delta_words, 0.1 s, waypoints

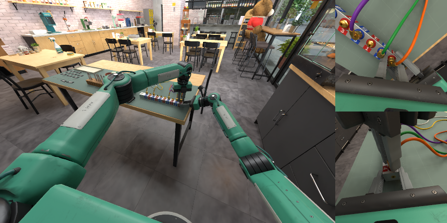R 100 454 624, -86 38 35, 38 0 92, 35. L 91 424 634, -1 100 0, 99 1 14, 18. Camera 474, 0 64 77, 100 0 0

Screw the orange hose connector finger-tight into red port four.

R up 1 tipaway 0 close 10 L near 1 cw 7 close 8
